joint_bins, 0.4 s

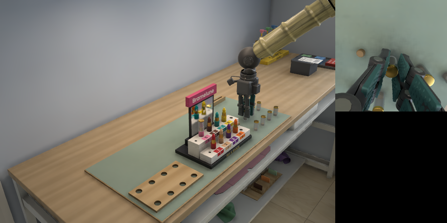R joints 145 39 11 107 -52 -52 25, 696 -404 906, -1 0 -100, 0 -100 0, 16. Torso joints 555. Base. Camera 82 685 1519, 63 -64 -44, -73 -68 -5

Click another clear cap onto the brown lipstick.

139 125 131 128 136 117 126 0 128 128 128 128
